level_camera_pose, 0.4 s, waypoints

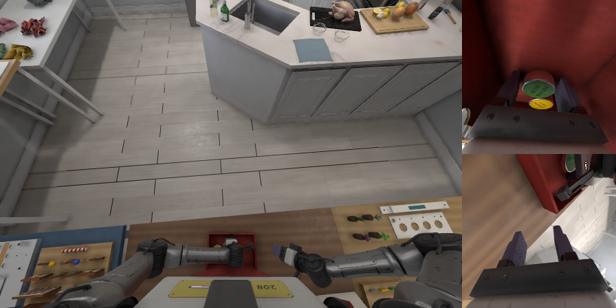R 218 795 -150, -47 87 18, -81 -50 30, 49. L -13 934 -163, -17 99 0, -1 0 -100, 64. Base. Head 0 69. Camera 956, 0 93 36, 100 0 0
R555699212453587518419450530049 L497734209483599500499500400064 B500500500 E500500

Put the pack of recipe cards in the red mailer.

L496717209483599500498500400085
